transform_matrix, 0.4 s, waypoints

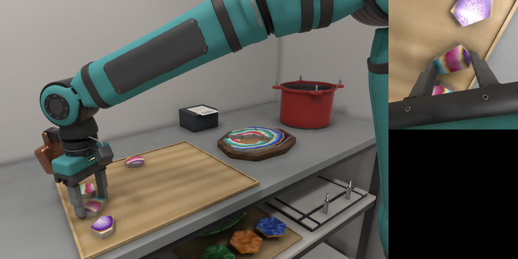R 563 426 26, 0 0 -100, -43 90 0, 56. Camera 23 556 359, 74 -58 -33, -63 -78 -4
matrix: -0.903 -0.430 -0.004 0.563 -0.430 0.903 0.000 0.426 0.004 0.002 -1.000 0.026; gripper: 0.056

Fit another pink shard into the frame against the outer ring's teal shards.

matrix: -0.895 -0.446 0.004 0.563 -0.446 0.895 -0.001 0.421 -0.003 -0.003 -1.000 0.045; gripper: 0.046
